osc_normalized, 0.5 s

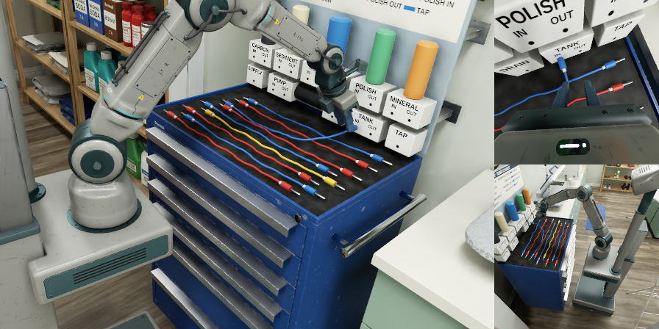R 695 -126 79, 50 -7 -87, -15 -99 0, 29. Base. Camera -207 -839 588, 54 67 -51, 81 -58 8

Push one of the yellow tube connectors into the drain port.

[-0.286, -0.173, -0.029, 0.007, -0.002, -0.571, 0.47, 0.000, 0.000, 0.000]
